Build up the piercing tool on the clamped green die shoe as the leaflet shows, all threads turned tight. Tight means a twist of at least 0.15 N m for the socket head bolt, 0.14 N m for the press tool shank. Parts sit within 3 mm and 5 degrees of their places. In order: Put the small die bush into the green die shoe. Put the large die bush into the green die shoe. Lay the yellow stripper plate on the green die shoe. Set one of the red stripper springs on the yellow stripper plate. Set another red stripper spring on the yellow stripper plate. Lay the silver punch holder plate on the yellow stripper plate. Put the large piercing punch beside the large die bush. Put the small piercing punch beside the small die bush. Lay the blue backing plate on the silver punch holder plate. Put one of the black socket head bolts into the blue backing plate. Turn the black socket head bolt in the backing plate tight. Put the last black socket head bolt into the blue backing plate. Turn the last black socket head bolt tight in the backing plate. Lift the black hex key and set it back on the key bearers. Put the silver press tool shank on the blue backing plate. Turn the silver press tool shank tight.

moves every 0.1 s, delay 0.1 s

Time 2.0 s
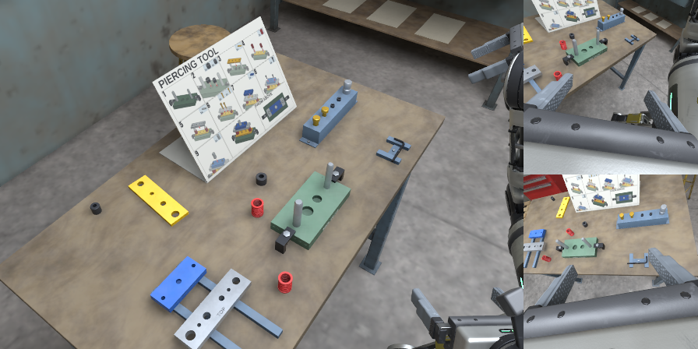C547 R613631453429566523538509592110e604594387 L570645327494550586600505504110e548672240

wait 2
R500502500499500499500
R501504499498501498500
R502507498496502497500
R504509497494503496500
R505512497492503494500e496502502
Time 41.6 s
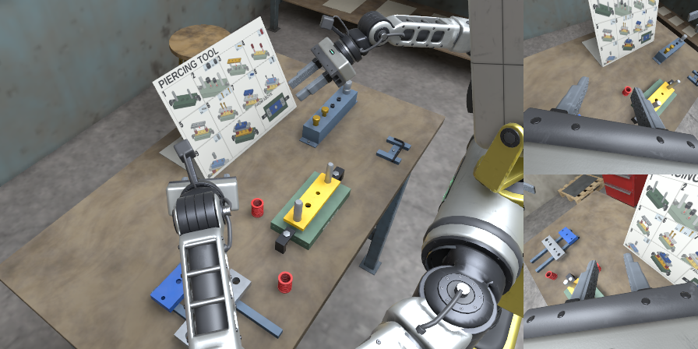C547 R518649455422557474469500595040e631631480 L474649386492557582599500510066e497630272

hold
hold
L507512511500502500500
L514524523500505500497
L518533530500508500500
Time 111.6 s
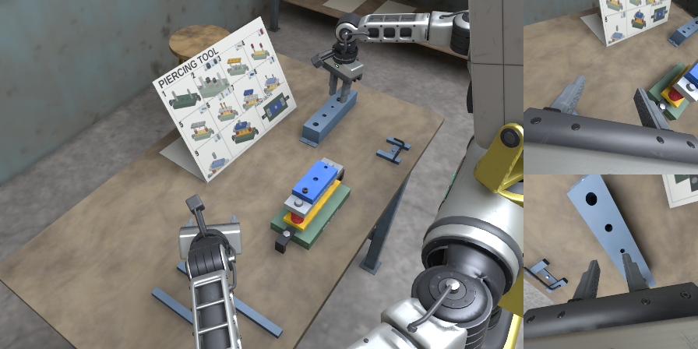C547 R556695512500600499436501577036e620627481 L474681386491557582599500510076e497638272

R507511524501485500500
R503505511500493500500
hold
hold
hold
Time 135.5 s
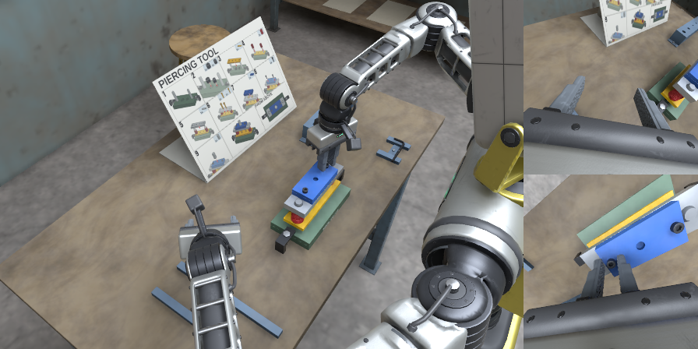C547 R539688433499600500427500432021e595620476 L474681386491557582599500510076e497638272

R500501500500439500500
R500500500501439500500e500499500
R500500500501439500500
R500500500500443500479
R500500500500464500500
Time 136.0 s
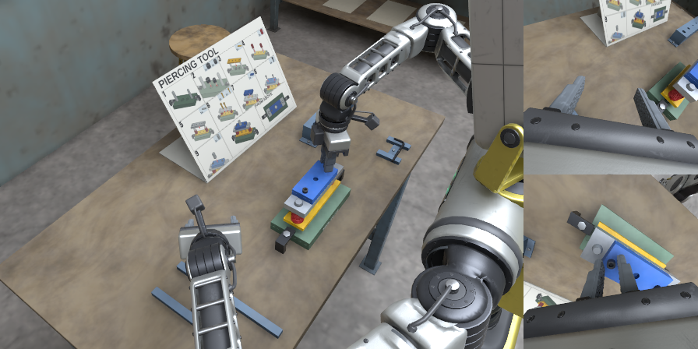C547 R539688433500600500529500404020e595621476 L474681386492557582599500510076e497638272

hold
hold
R500500500500504500500
R500500500500525500500
R500500500500547500500e499496499
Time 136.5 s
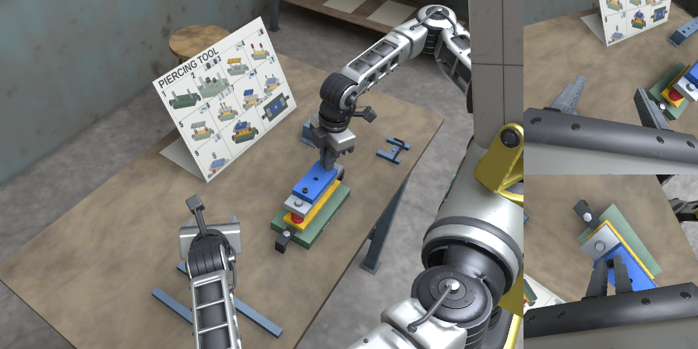C547 R539688433499600500543500410012e595622476 L474681386491557582599500510076e497638272

R500500500500558500500
R500500500500561500500
R500500501500561500500
R500500501499561500500e500495499
R500500501499561500500
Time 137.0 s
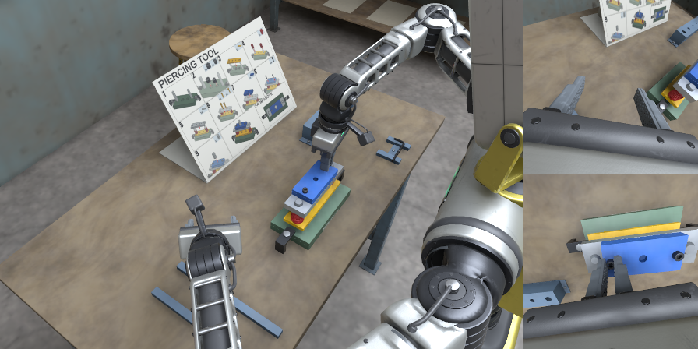C547 R539688432500600500441500419012e595621476 L474681386491557582599500510076e497638272

R500500501500561500500
R500500501500561500500
R500500501500561500500
R500500501500562500500e499496499
R501500501500562500500
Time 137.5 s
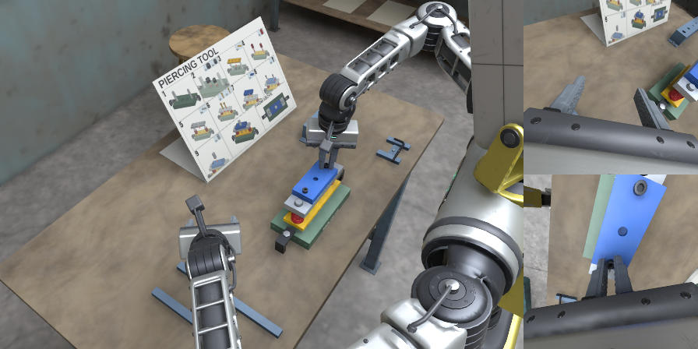C547 R538688432500600500402500518012e595620476 L474681386491557582599500510076e497638272

R501500501500561500500
R501500501499561500500e502496500
R501500501499561500500
R501500501500561500500
R501500501500561499500
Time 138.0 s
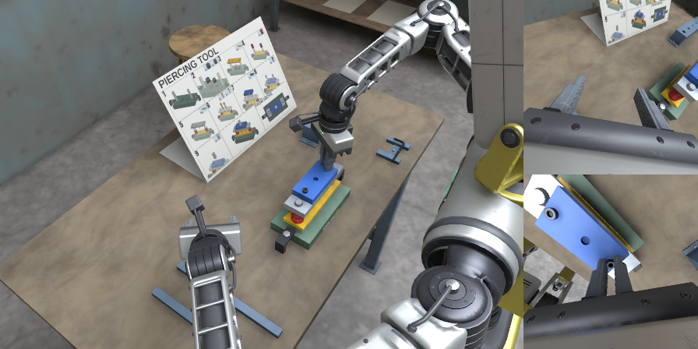C547 R538688432499600500473500596012e595618476 L474681386492557582599500510076e497638272

R501500501500561499500e499496499
R501500500500561499500
R501500500500561500500
R501500500499561500500e500496499
R501500500499561500500
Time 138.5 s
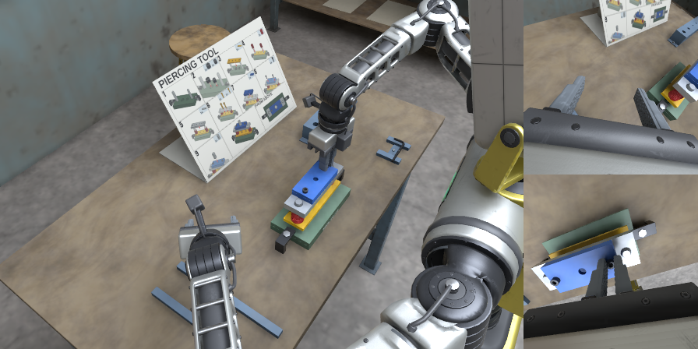C547 R538688433499600500567500574012e594617475 L474681386492557582599500510076e497638272

R501500500500561500500
R501500500500561500500
R501500500499561500500e499495498
R500500500499557500500
R500500500500536500500
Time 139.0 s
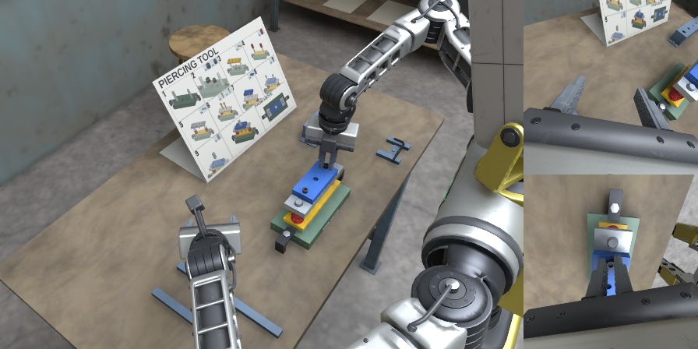C547 R538688433499600500596501471012e594615475 L474681386491557582599500510076e497637272

R500500500500514500500
hold
hold
R500500500500500500510
hold
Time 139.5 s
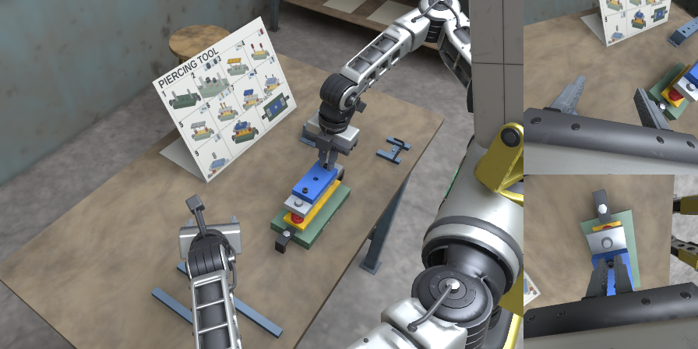C547 R538688433499600500582501442015e594614475 L474681386491557582599500510076e497637272

R500500500500495500500
R500500500500475500500
R500500500500453500500
R500500500500442500500e500502500
R500500500500439500500
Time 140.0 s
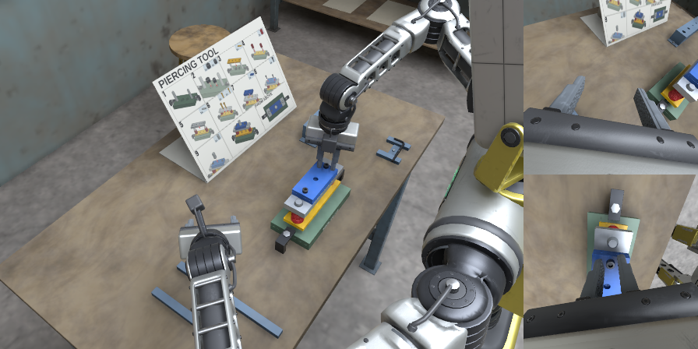C547 R539688433500600500599500485022e594615475 L474681386491557582599500510076e497637272

R500499500500439500500
R500500500501439500500
R500500500501439500500e499501500
R500500500500439500500
R500500500500439500500
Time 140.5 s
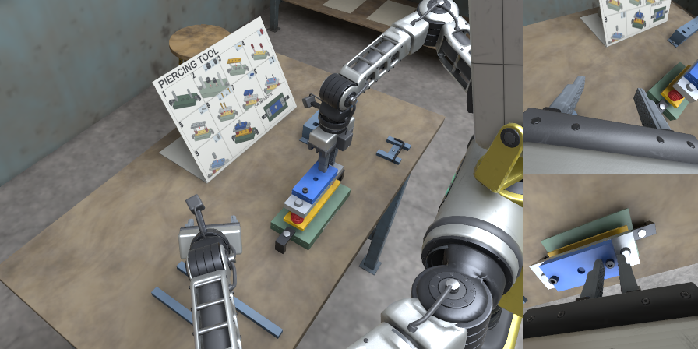C547 R539688433500600500566500575022e594617475 L474681386491557582599500510076e497638272

R500500500500439500500
R500500500500439500500e501502501
R500500500500439500500
R500500500500439500500
R500500500500439500500e500501500
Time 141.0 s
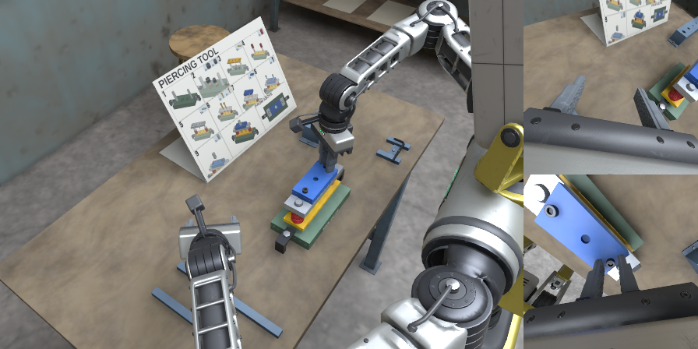C547 R539688433500600500461500592022e595618476 L474681386491557582599500510076e497638272

R500500501500439500500
R500500500500443500478
R500501500500464500500
hold
R500500500500498500500
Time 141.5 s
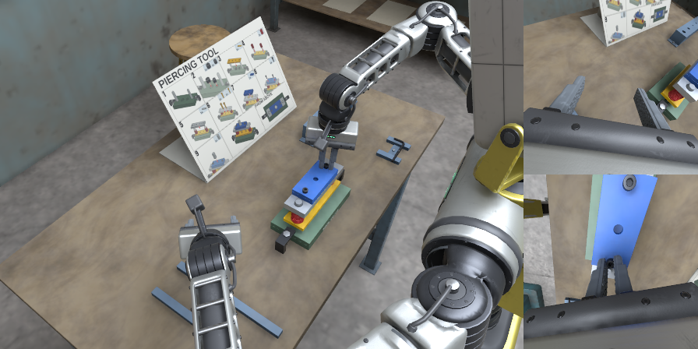C547 R538688433500600500402500517012e595620476 L474681386492557582599500510076e497638272

R500500500500504500500
R500500500500525500500e501495500
R500500500500548500500
R500500500500559500500
R500500500500560500500
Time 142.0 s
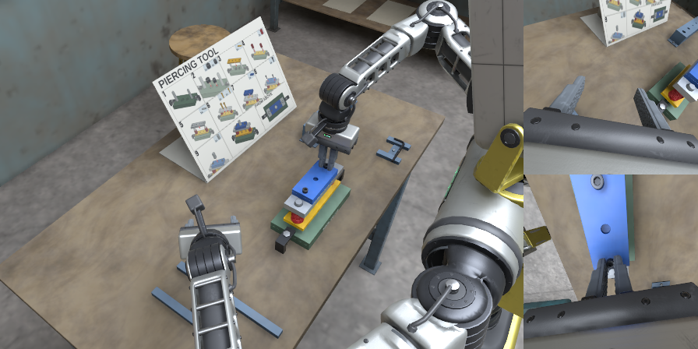C547 R538688433500600500420500559011e595619476 L474681386491557582599500510076e497638272

R500500500500561500500
R500500500500561500500e501495500
R500500500500561500500
R500500500500561500500
R500500501500561500500
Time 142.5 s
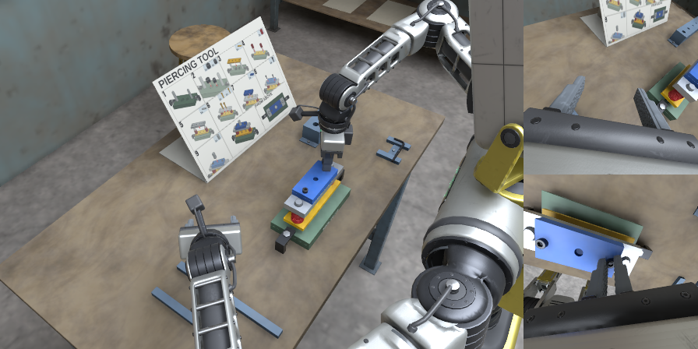C547 R539688432500600500518500598011e595618475 L474681386491557582599500510076e497638272

R500500501500561500500e500495499
R500500501500561500500
R500500501500561500500
R500500501500561500500
R501500501500561500500e500495499
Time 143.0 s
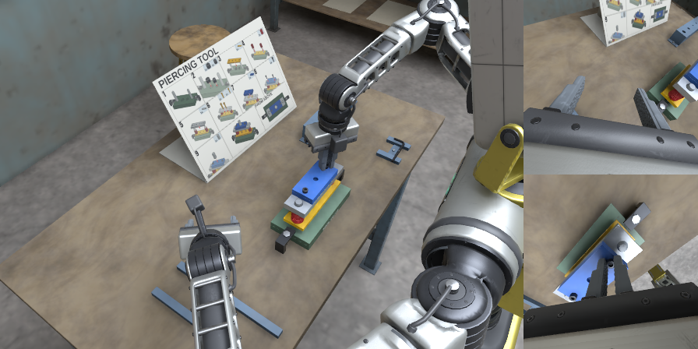C547 R538688433500600500596500527012e594616475 L474681386492557582599500510076e497638272

R501500500500562500500
R500500499500558500500
R500500499499537500500
R500500500499514500500
hold
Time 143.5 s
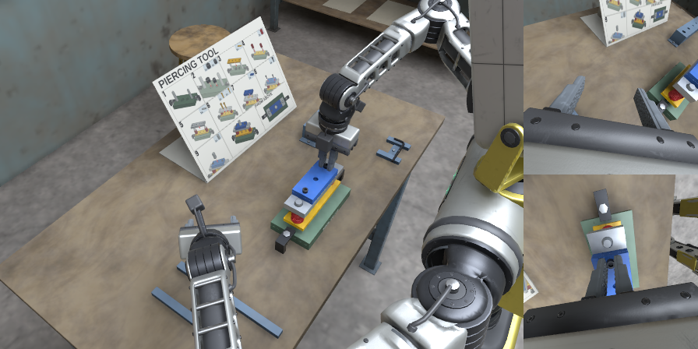C547 R538688433500600500582500443012e594615475 L474681386491557582599500510076e497638272

hold
R500500500500500500511
hold
hold
hold
R500498501
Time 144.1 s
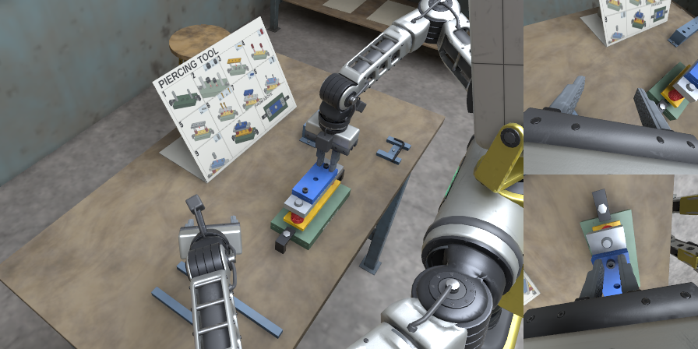C547 R539688433500600500582500442023e595615475 L474681386491557582599500510076e497638272

R500488506501499502500
R500479514502497504496
R501484529503494508500e530494507
R501496543504492511497
R501506548505492513500
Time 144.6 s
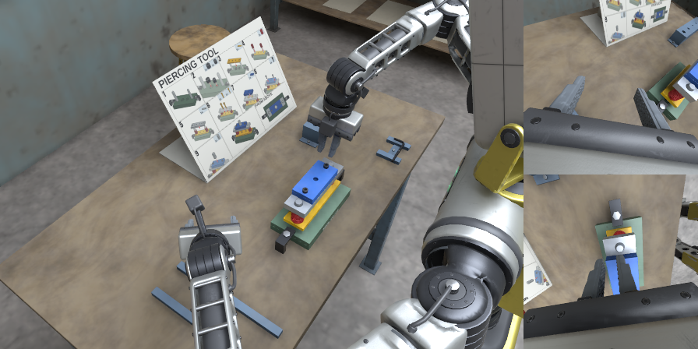C547 R538682439493600502584507446019e602613477 L474681386492557582599500510076e497638272

R500511546506491514497
R500514543507491514500
R501516543508491514500
R501518544508492513500
R500520543508493513500
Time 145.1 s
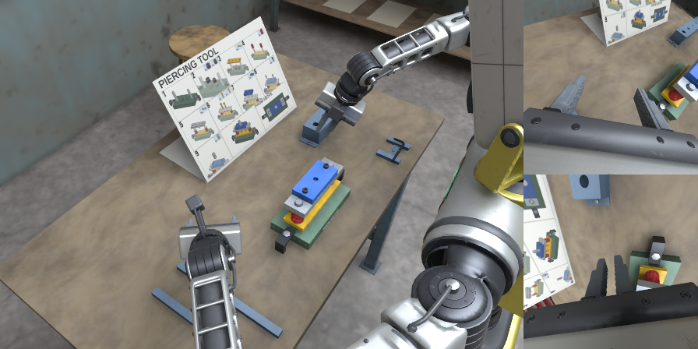C547 R539689466465593510586536465013e623621480 L474681386492557582599500510076e497638272

R500520535507494510500
R501518525505496507503e511506498
R501511512
R500503504501499501495
hold
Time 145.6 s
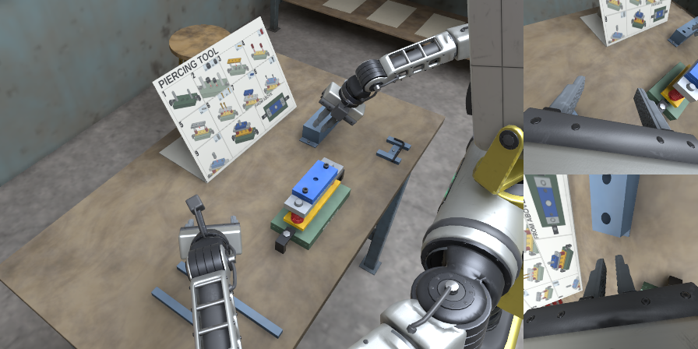C547 R539697479452587514583550475016e633627480 L474681386492557582599500510076e498638272

hold
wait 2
B497500495
B489500482
R501500500 B477501465
R503499500 L502498500 B466502449
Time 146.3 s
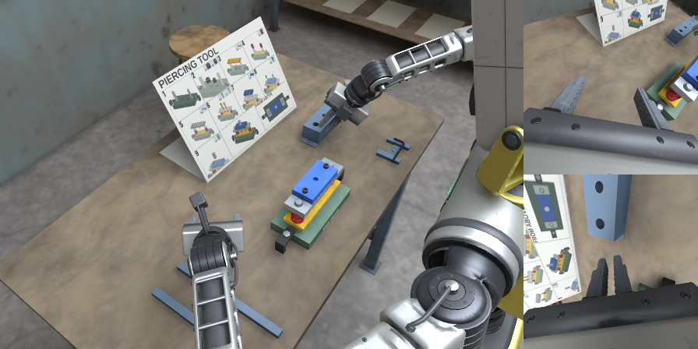C547 R545697480453587516582550473011e637627478 L477681389494557582600500507076e497638273

R503499500500501501500 L502498500 B460502439
B458502437
L500500501 B461502441
B468502451
B478501466
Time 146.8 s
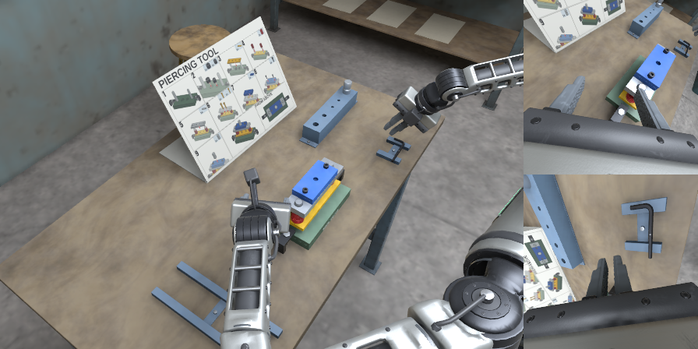C547 R591697475457586526574550455011e678627455 L505681401512557581599500485076e498638285

R498501500 L498502500 B490500484
R497501500 L498502499
hold
hold
L501499500
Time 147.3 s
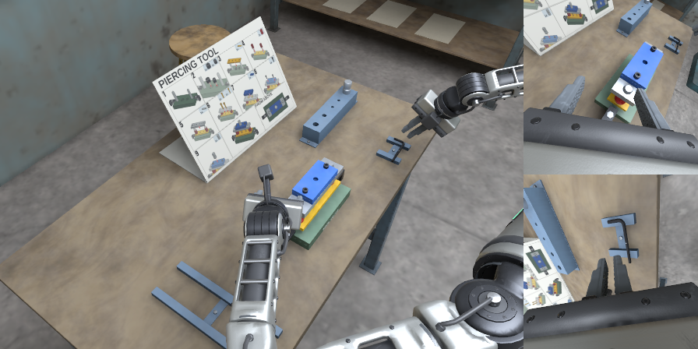C547 R598697474458586528572550452011e689627447 L509681403516557581598500481076e499638287

R501500500
hold
hold
R502517500496497503500
R503533499491494505500
R502536499491494506500
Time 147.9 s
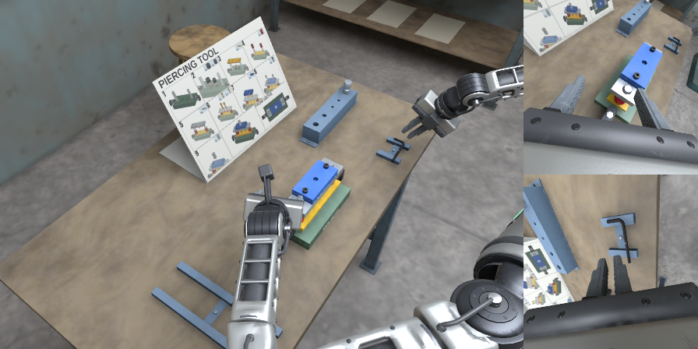C547 R599699473457586526572550452011e689628447 L510681403516557581598500481076e499638287

R500528499493496505500
R500516499496498503500
hold
hold
hold
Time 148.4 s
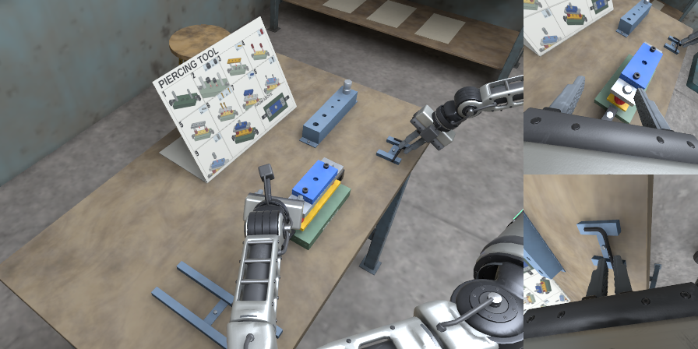C547 R599712473449585513572550451011e688631447 L510681403516557581598500481076e499638287

R498506502500499500500
R495511503
R494512504
R495509503
R497506502
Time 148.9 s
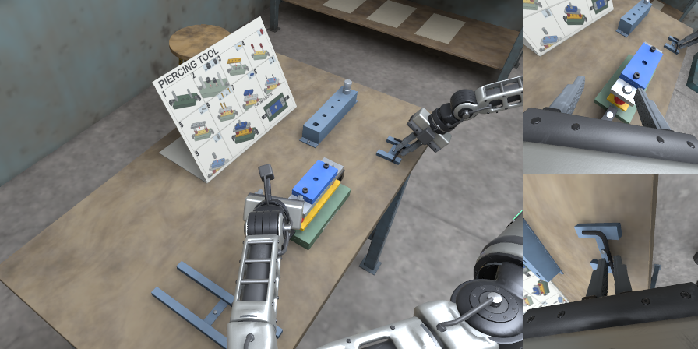C547 R598715474449585513572550452011e685632449 L510681403516557581598500481076e499638287

R499504501
R500502501
hold
hold
R500501500500500500489
hold
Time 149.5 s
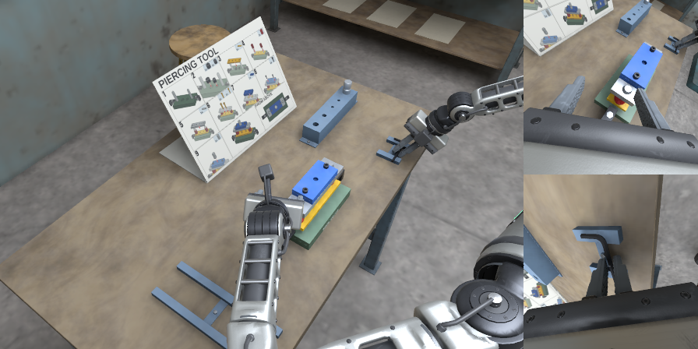C547 R597717475449585513572550452011e684633449 L510681403516557581598500481076e499638287

hold
hold
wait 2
R499491497503496500500
R496481493506489500500
R484474490514476500500
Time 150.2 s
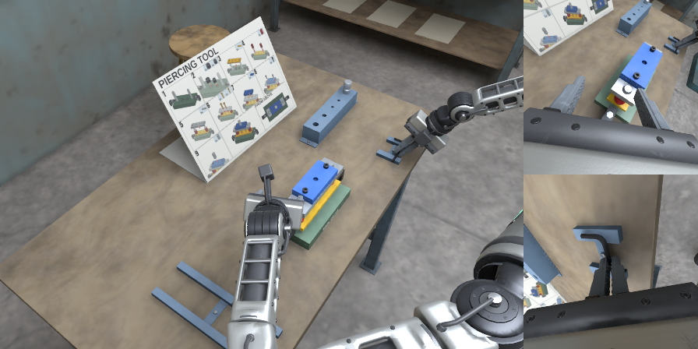C547 R597717474449585513572550452005e685633449 L510681403516557581598500481076e499638287

R473474487521465500500
R468476485526458501500e487493505
R468477485529456502500e486491505
R470479486531456502500e486492505
R471480486532457502500e488493504
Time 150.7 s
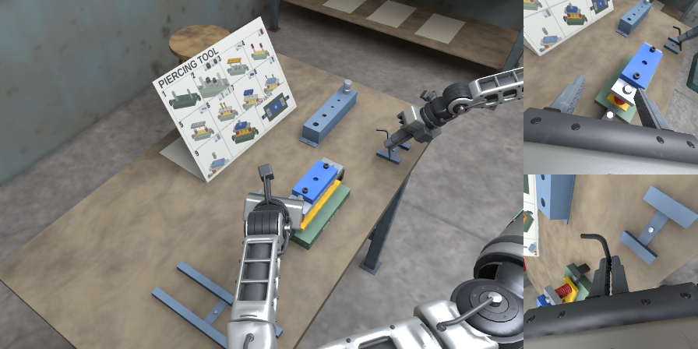C547 R584703467440580510579556526005e681629450 L510681403516557581598500481076e499638288

R472481487533458503500e486491504
R473482487534459503500
R473482487535460503500
R473483487536461504500
R473483487538461504500e485496503
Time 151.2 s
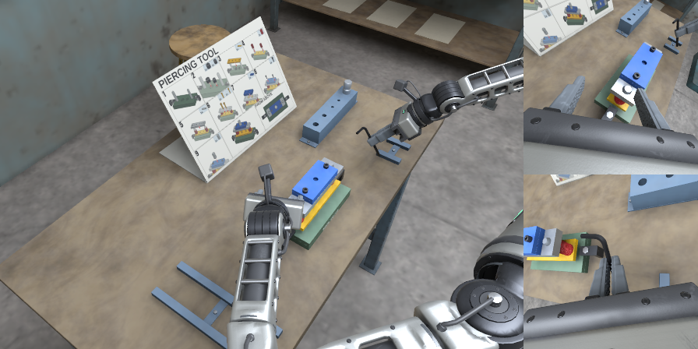C547 R569693460430571507527517595005e673625452 L510681403516557581598500481076e499638287

R473483487539462504500e484496503
R472483487539464505500e481493503
R472483487540465506500e479490502
R471483486541466506500e477489501
R469482485542468506500e474490500
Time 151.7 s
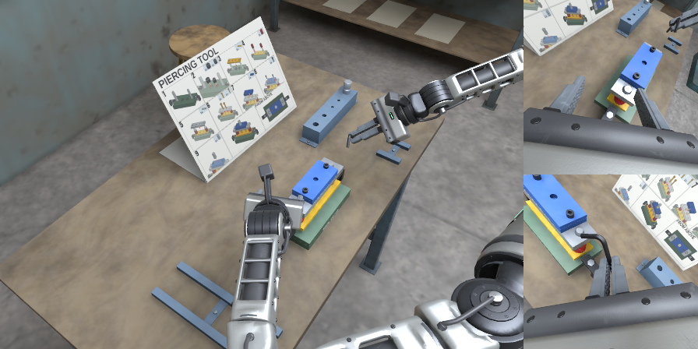C547 R554684453421561502463449578005e664621454 L510681403516557581598500481076e499638288

R466481484542469506500e474494500
R466483483540472506500e474499500
R471491486531479506500e479507501
R479498490521487505500e484512501
R489501495510494502500e493511501
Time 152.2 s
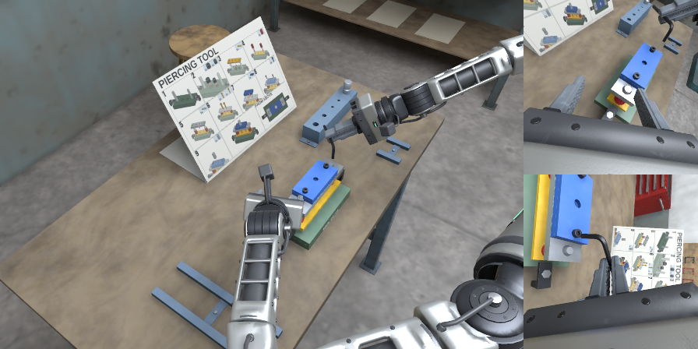C547 R539676445414552499448414505005e650619454 L510681403516557581598500481076e499638287

hold
R501500500500500500500
R501500501
R500501501
R500504501500499500500
